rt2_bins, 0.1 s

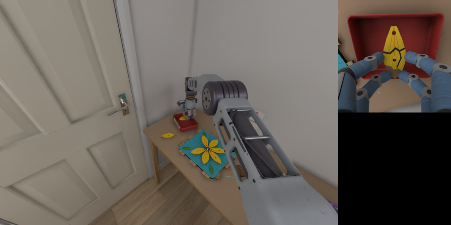R 994 262 67, 0 0 -100, 82 57 0, 32, tips 19 -24 146, 18 24 146, -18 14 146, -18 -14 146. Head 15 37. Camera 278 212 633, 77 20 -60, 26 -97 0

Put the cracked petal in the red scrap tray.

0 128 128 128 128 128 128 219 128 128 128 128 128 128 128 128 128 128 128 128 128 128
